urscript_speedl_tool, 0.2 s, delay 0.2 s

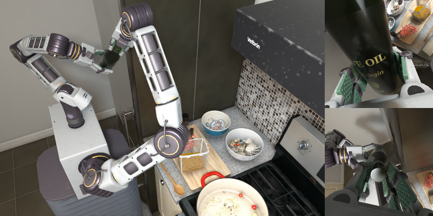R -183 523 916, -41 73 55, 84 53 -7, 29. L -265 679 1032, 71 62 32, -12 56 -82, 60. Camera 1192, -2 68 73, 100 3 0

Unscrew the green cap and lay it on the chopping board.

speedl(in_tool([0.000, -0.002, 0.000, 0.02, -0.02, -1.68]), a=5) # right
rq_move(210) # right
speedl(in_tool([0.000, 0.000, 0.000, 0.00, 0.00, 0.00]), a=5) # left
rq_move(139) # left
